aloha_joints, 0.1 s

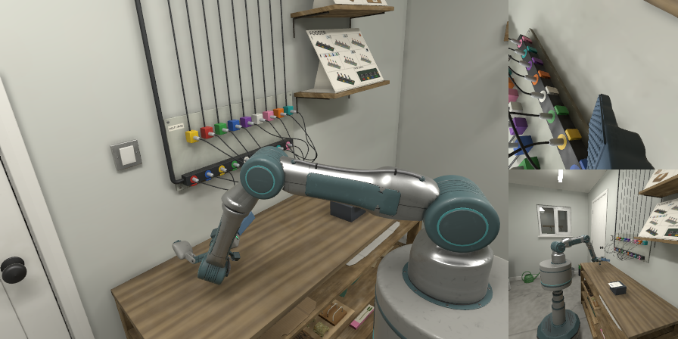R joints -24 74 80 76 -89 -45, 727 45 143, 59 -80 9, 77 53 -35, 90. Torso joints 247. Base. Camera -81 679 716, 67 -66 -35, -72 -69 -9
[-0.416, 1.297, 1.403, 1.330, -1.559, -0.790, 1.00, 0.247, 0.000, 0.000, 0.000]

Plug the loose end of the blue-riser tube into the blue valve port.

done
